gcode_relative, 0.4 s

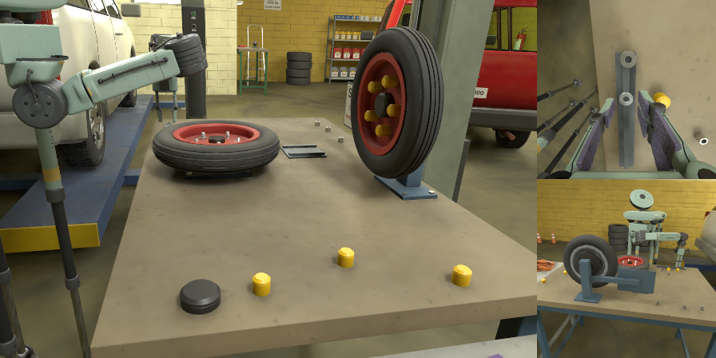R 343 471 52, 0 0 -100, 95 32 0, 36. Base. Camera 885 -872 357, -12 93 -35, 99 14 3

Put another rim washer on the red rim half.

G91 G1 X-0.4 Y0.2 Z-7.0
